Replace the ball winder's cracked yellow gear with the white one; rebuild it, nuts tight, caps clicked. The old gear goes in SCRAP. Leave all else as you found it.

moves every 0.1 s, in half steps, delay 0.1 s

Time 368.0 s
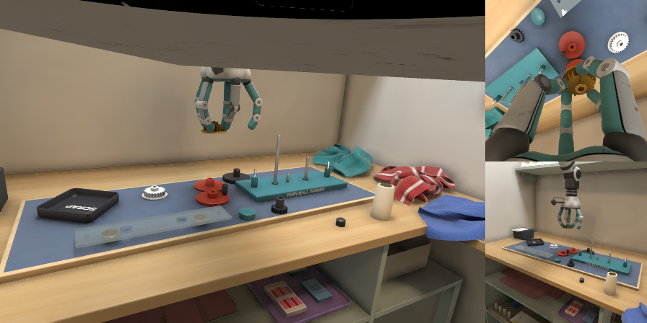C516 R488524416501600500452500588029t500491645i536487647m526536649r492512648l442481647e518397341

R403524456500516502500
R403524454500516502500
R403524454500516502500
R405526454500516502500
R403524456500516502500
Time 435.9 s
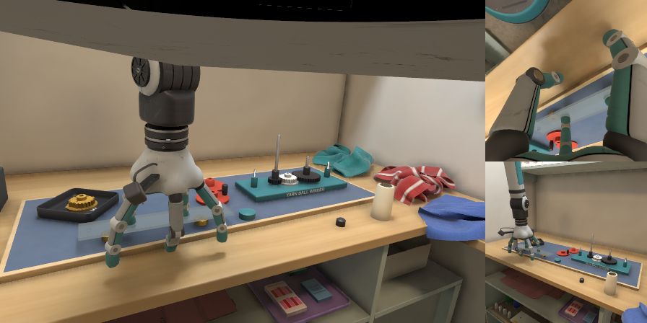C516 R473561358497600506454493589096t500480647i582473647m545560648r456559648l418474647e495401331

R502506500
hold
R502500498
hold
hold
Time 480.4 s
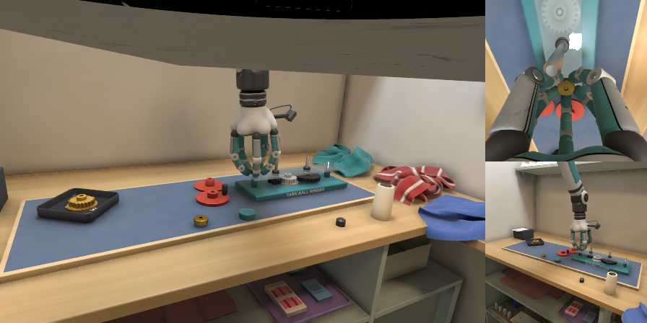C516 R509551423508600505440509421023t500480646i519493647m511515646r489515646l482495647e522413353

R502496498508608505500l515501492
R502496498510608505500i487506493
R504496498510608505500i487504493m494493496r506492495
R502496496508606505500
R502496496508606505500
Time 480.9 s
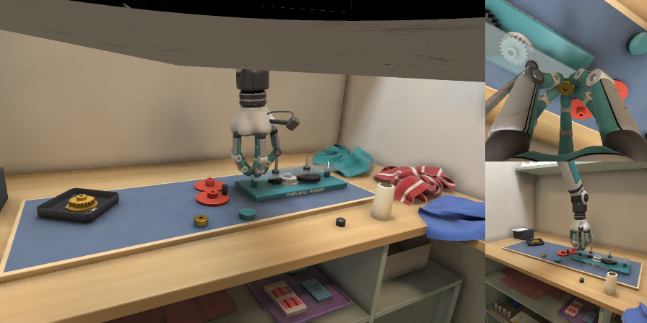C516 R509551423509600505401508507020t500481646i518495646m510514645r489514645l482496646e522413353

R502496496508608505500
R502496496510608505500i487502494m495493495l515500492
R502496496510608505500
R502496496508606505500
R502496496508606505500i487501494r508491493l516499492
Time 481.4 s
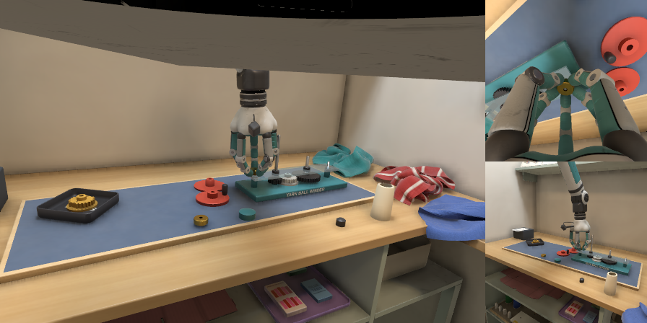C516 R510551423508600505452500588020t500481645i517495646m510514645r489514646l482496647e522413353

R502496496508608503500
R502496496510608503500
R500496496510606505500l517499491
R500496496510606505500
R500498496508608505500
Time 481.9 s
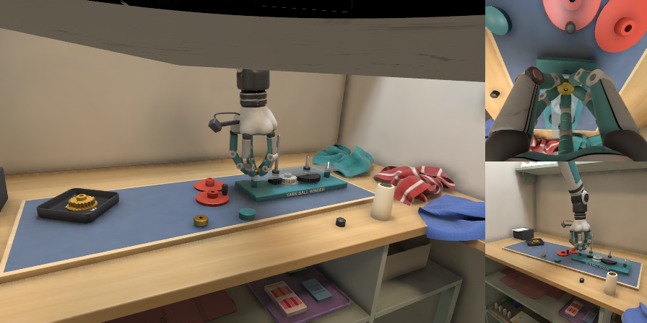C516 R510551423508600505546492588021t500482645i518495646m511515645r489515646l482496646e522413353

R500498496508608505500
R500496496510606503500m493493495l515499492
R500496496510606503500
R500498498510608505500
R500496498508608505500
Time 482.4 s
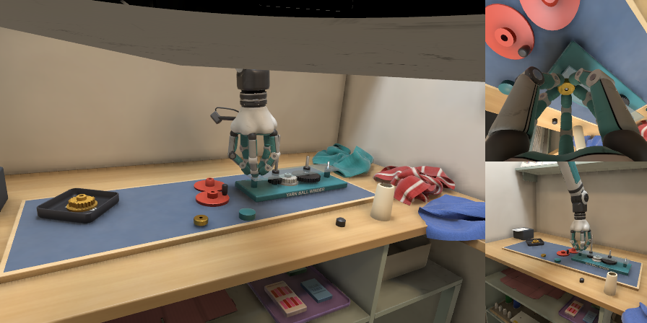C516 R510551423509600505599491509021t500482645i519495647m512515646r490515645l483496646e522413353

R500496498508606505500i485501492l515498493
R500498498510606505500
R500496498510600503500
R500496498506564502500
Rt500507497m491494495r505492495l515497493
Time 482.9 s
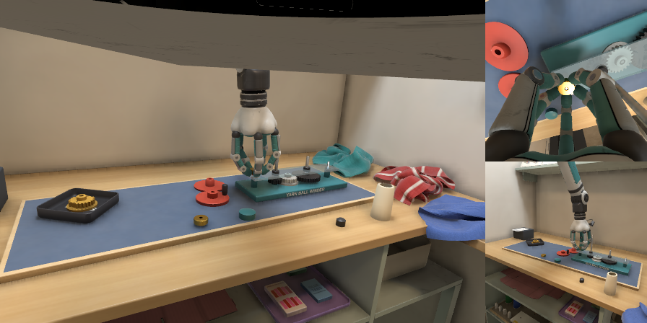C516 R510551423508600504563498423020t500481645i519494647m512514646r491514645l483496646e522413353

hold
hold
Rt500504498i492501496m496497498r503496498l507499497
R500494498500496500500t500501500i499500500m501500500r501500500l500501500
R496486498500494500500t500499500i501500500r500501500
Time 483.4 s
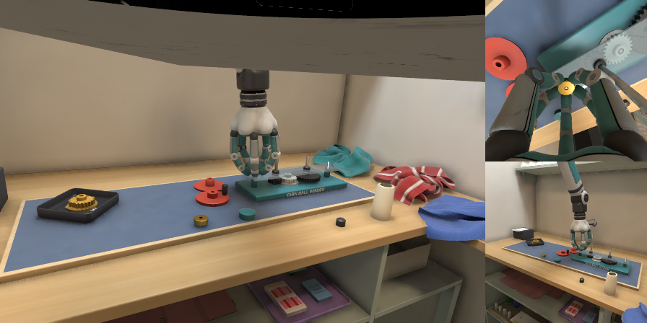C516 R510551423509600504555499417021t500481646i519494647m511514646r490514645l483495646e522413353

R494480496500488500500m500501500l499500500
R496482494496454498500t500499499i499499499m500500499r499501499
R500490494492416497500t500498500i500499499m500500499l498499500
R502496498492398497500t500497500i503498499m502503500r497504501l495498500
R502498500492396497500t500497501m502504501r497504502
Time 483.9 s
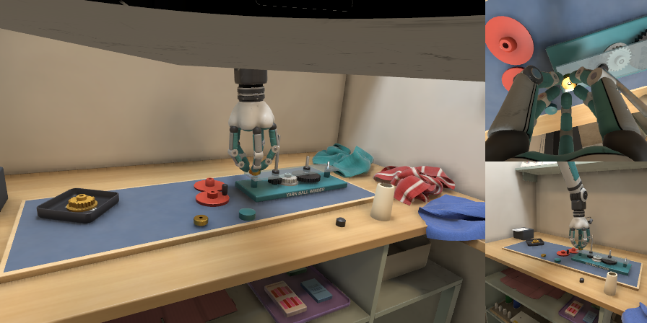C516 R508548422509600504580496440024t500479645i521493647m513516645r489515644l482495646e522411352

R504498498492396495500r497503502l496498501
R504498498492394495500i501500500r498502501
R502498498492394497500t500499500
R502498498492396497500m500501500
R502498498492396495500
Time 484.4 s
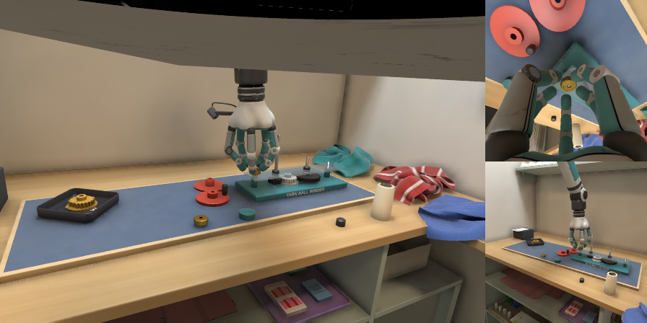C516 R508548422508600505594491533032t500476646i524492646m515519646r486519646l477493647e522411351

R502498498492394495500
R502498498490394495500
R502498500490396495500
R502498500492396497500
R502498498492396497500
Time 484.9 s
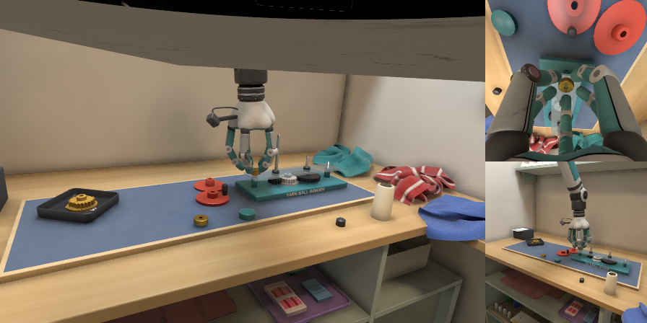C516 R508548422509600504526494596033t500475646i524492646m515520646r486520646l477493647e522411352

R504496498492396495500
R502498498492394495500
R502498498492394495500
R502498498492396495500
R502498498490396495500
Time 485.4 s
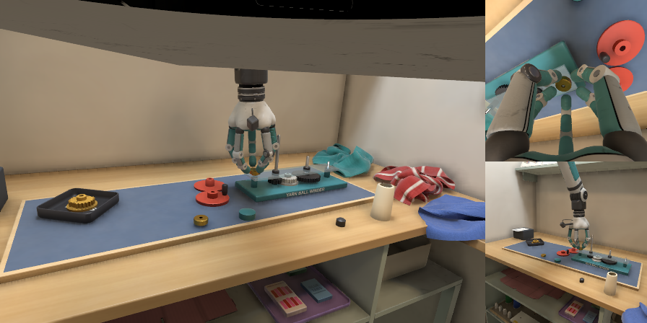C516 R508548422509600505435502576033t500475646i524492646m515520646r486520646l477493647e522411352

R502498498490394495500
R502498498492394497500
R502496498492396497500
R502498498492396495500
R502498498492394495500
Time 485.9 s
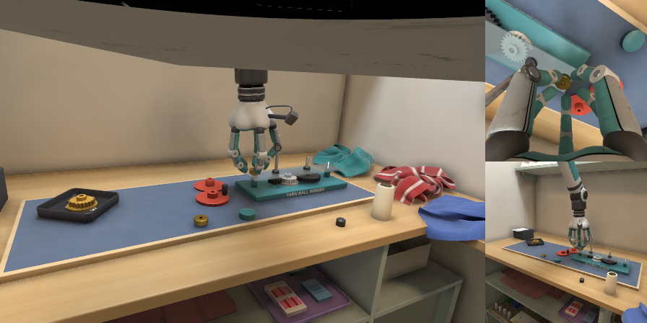C516 R508548422508600505401509489033t500475646i524492646m515520646r486520646l477493647e522411352

R502498498492394497500
R502498498492396497500
R502498498492396495500
R504500500492402495500
R506508502494436496500
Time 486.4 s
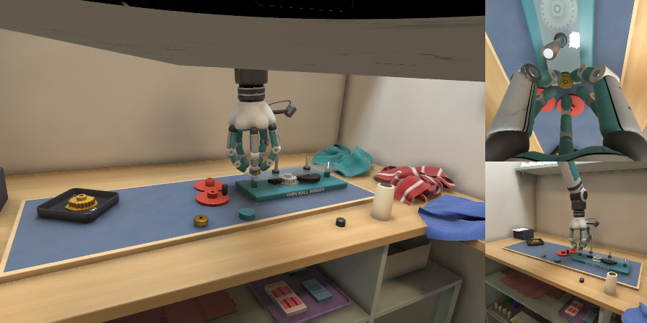C516 R508548422508600505454508411033t500475646i524492646m515520646r486520646l477493647e522411351

R510516501498474500500
R508514501
hold
R502498498500500500500
Rl499499500
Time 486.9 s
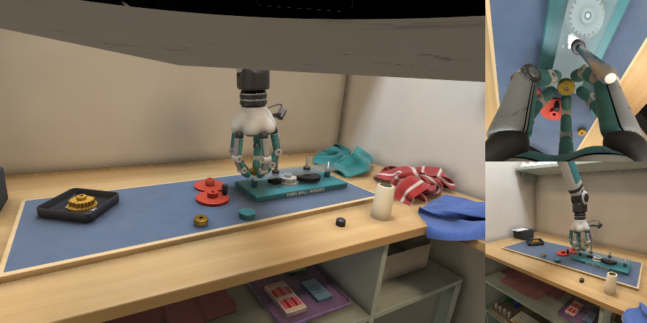C516 R510551423508600504482506402033t500475646i524492646m515520646r486520646l477493647e522413353

Rt500501500i499500500m499499500r501499500l502500500
R502498498500502500500t500504500i496501500m497497500r503496500l505501500
R502496498500504500500
R502496498502504500500t500504500i496502500m497496500r503496500l505502500
R502498498502512500500t500504500i496502500m498496500r502496500l504502500
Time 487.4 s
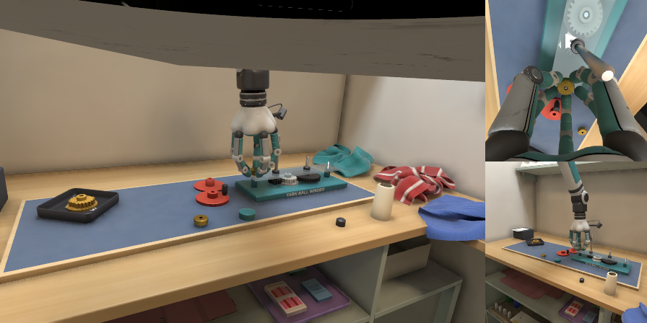C516 R510551423509600504480506402026t500479646i521493647m512517646r488517647l481494647e522413353

R502498498504546502500t500502500i499500500m498496500l501500500
R502498498506584504500t500504498i493502497m497495497r504495497l507502496
R502500498508602505500t500508495i487504493m492491493r508490493l514503492
R504500498510604505500t500512492i482506489m489487489r510486489l519505488
R504498498510606505500t500512493m489489491r509487490l518504489
